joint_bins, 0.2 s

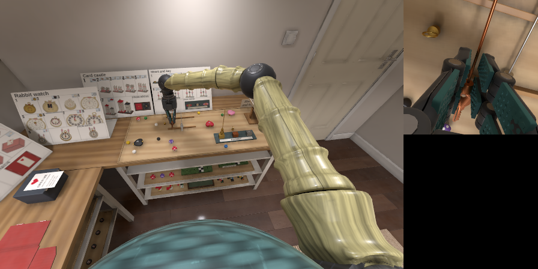R joints 100 8 64 65 115 76 51, 874 87 65, -9 1 -100, 0 -100 -1, 12. Torso joints 577. Base. Head -7 45. Camera 131 -10 653, 70 -9 -71, -12 -99 0

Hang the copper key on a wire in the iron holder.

141 140 130 152 130 130 137 1 128 128 128 128 128 128
